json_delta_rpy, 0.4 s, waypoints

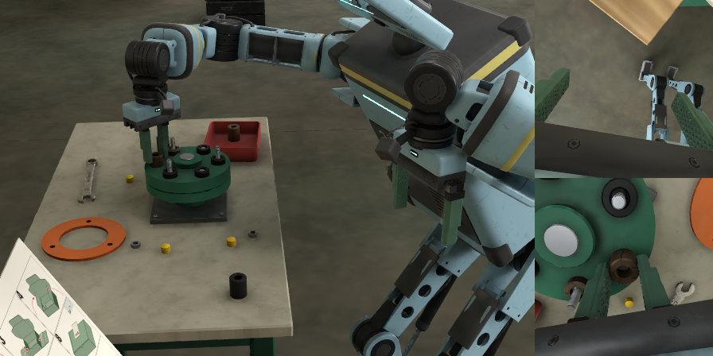R 559 -270 125, 0 -1 -100, 95 30 0, 29. L 362 393 250, 0 0 -100, 0 -100 0, 110. Base. Camera 993 1224 817, -38 -82 -44, -90 43 -2

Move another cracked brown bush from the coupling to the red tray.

{"right": {"position": {"x": -18.8, "y": -15.9, "z": 60.2}, "rotation": {"roll": 0.3, "pitch": 0.5, "yaw": 0.0}, "grip": 0.19}, "left": {"position": {"x": -0.3, "y": -0.4, "z": 0.0}, "rotation": {"roll": 0.0, "pitch": 0.1, "yaw": 0.0}}, "base": {"forward": -0.4, "left": -0.2, "turn_left": 0.0}}
